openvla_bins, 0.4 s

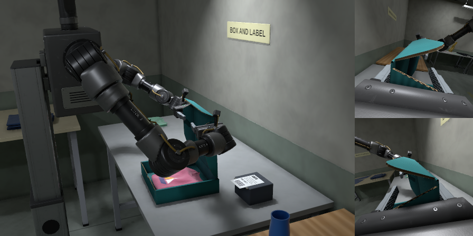R 110 25 1523, -21 -29 93, 97 -15 17, 83. L 73 -10 1644, 34 27 -90, -94 19 -30, 83. Base. Camera 781, -4 -95 -30

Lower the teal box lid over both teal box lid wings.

127 128 128 128 128 128 182 128 129 128 128 128 128 179 128 128 128
